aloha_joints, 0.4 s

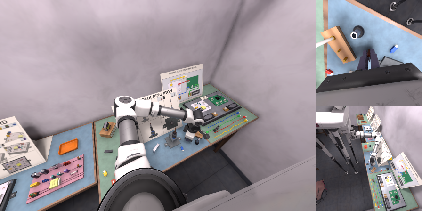R joints -9 87 107 118 101 77 -155, 508 -315 26, 0 1 -100, -69 72 0, 9. Torso joints 670. Base. Camera 247 -24 683, 67 -21 -71, -30 -95 0
[-0.152, 1.514, 1.868, 2.059, 1.766, 1.344, -2.699, 0.08, 0.670, 0.000, 0.000, 0.000]

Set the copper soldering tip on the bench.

[-0.152, 1.513, 1.869, 2.058, 1.766, 1.344, -2.698, 0.25, 0.670, 0.000, 0.000, 0.000]
